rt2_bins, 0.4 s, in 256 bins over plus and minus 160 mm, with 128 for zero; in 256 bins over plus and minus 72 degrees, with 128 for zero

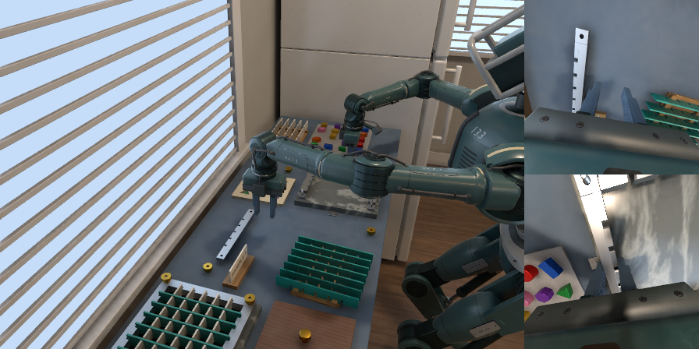R 462 -261 34, 0 0 -100, -1 100 0, 22. L 630 206 79, 0 1 -100, -100 2 0, 36. Base. Camera 298 1168 799, 29 -81 -51, -95 -32 -1

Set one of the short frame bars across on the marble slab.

0 128 128 127 128 128 128 169 128 128 128 128 128 128 172 128 128 128
